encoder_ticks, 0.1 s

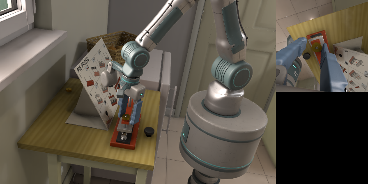R joints -30 21 121 -8 35 159, 440 212 143, 9 -5 -100, 84 -54 10, 46. Torso joints 170. Base. Camera 348 1070 710, 5 -88 -47, -99 -11 11
1707,2287,3422,1952,2450,3860,46,170,0,0,2048

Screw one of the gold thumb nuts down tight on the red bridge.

1714,2289,3419,1970,2430,3595,46,170,0,0,2048
